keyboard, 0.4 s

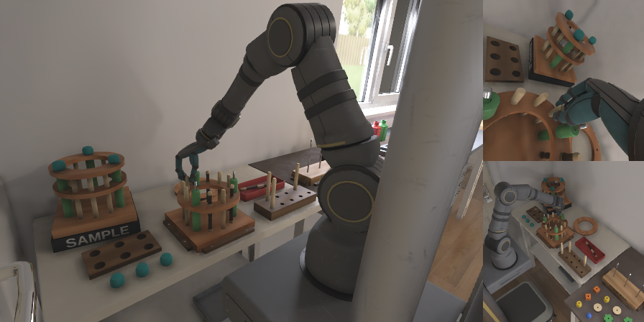R -144 311 695, 0 100 -6, -98 1 21, 4, tips 12 31 105, 18 52 106, 3 44 103. Base. Camera 442, 1 34 94, 100 -3 0

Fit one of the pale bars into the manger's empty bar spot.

> d1 r5 e1 z7 thumb -1 -5 0 index -1 6 1 middle -1 4 1
